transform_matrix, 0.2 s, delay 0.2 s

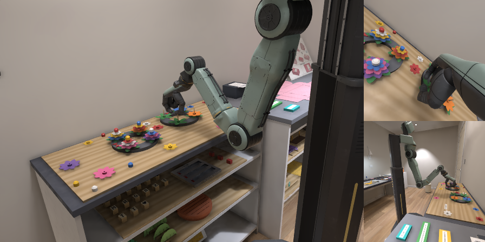R 426 -369 89, -1 -1 -100, 73 -68 0, 8, tips 22 37 129, 24 75 131, 8 53 90, -13 49 80. Base. Camera 324 800 514, 6 -93 -37, -100 -4 -6
matrix: 0.683 0.731 -0.006 0.426 0.731 -0.683 -0.006 -0.369 -0.008 -0.001 -1.000 0.089; gripper: 0.008; thumb: 0.022 0.037 0.129; index: 0.024 0.075 0.131; middle: 0.008 0.053 0.090; ring: -0.013 0.049 0.080
base: 0.000 0.000 0.000

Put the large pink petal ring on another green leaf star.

matrix: 0.648 0.762 0.001 0.482 0.762 -0.648 0.003 -0.280 0.003 -0.001 -1.000 0.088; index: 0.023 0.075 0.131; middle: 0.008 0.053 0.089
